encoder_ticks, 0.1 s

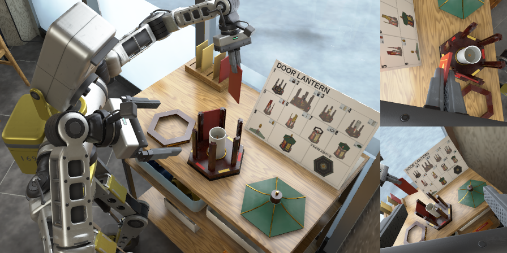R joints 114 61 -39 125 -76 91 59, 322 -167 547, 73 49 -48, 43 -87 -24, 110. L joints 92 55 -61 83 -81 101 -29, 504 288 340, 20 -33 -92, -88 -48 -1, 3. Torso joints 417. Base. Camera 410 -696 1133, -4 67 -74, 100 5 -1
3340,2737,1599,3469,1184,3081,2714,110,3095,2674,1353,2996,1131,3194,1715,3,417,0,0,2048

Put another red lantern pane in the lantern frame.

3341,2737,1600,3468,1185,3081,2713,110,3115,2560,1333,2912,1172,3226,1555,0,416,0,0,2048
